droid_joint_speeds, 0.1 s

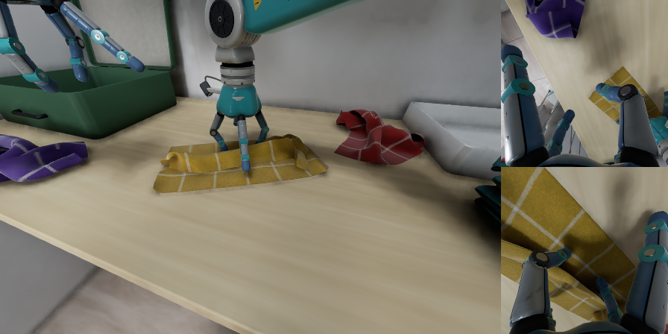R joints 90 6 -88 51 -86 75 -39, 511 37 820, 1 0 -100, 19 -98 0, 56, tips 0 -34 124, 97 0 108, 0 35 123, -93 0 112. L joints 89 71 -77 114 -80 85 72, 423 262 970, 0 0 -100, 98 18 0, 49, tips 0 31 123, 96 0 109, 0 -31 123, -95 0 109. Torso joints 407. Base. Head 2 36. Camera 165 3 1014, 81 3 -59, 4 -100 0

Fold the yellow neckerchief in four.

[-0.05, -0.07, -0.03, -0.09, -0.02, -0.04, -0.03, 0.56, 0.000, 0.000, 0.000, 0.000, 0.000, 0.000, 0.000, 0.000, 0.000, 0.000, 0.000, 0.000, 0.00, 0.00, 0.00, 0.00, 0.00, 0.00, -0.01, 0.62, 0.000, 0.000, 0.000, 0.000, 0.000, 0.000, 0.000, 0.000, 0.000, 0.000, 0.000, 0.000, 0.000, 0.000, 0.000, 0.00, 0.00, 0.00]
